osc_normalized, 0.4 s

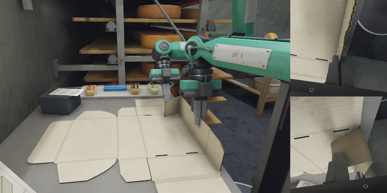R 396 -144 65, 7 61 -79, -99 12 1, 0. L 364 38 68, 4 26 -97, -99 13 -1, 3. Base. Camera 656 484 337, -25 -90 -36, -97 26 1

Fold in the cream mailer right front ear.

[-0.188, 0.244, 0.004, 0.000, 0.000, 0.000, 1.00, 0.000, 0.000, 0.000, 0.000, 0.000, 0.000, 1.00, 0.000, 0.000, 0.000]
